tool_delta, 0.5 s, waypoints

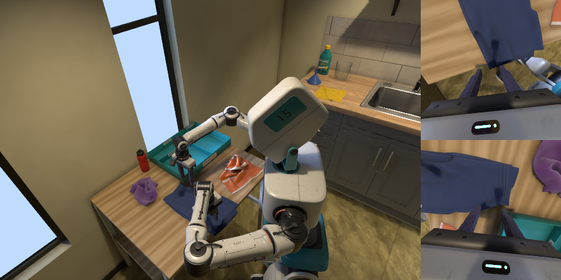R -200 1030 968, 1 100 0, -78 1 63, 59. L -73 1038 698, 2 100 7, 78 -6 63, 53. Base. Camera 1132, -4 62 79, 100 7 0

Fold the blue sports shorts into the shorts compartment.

R520542500500500505491 L515531526507496480497
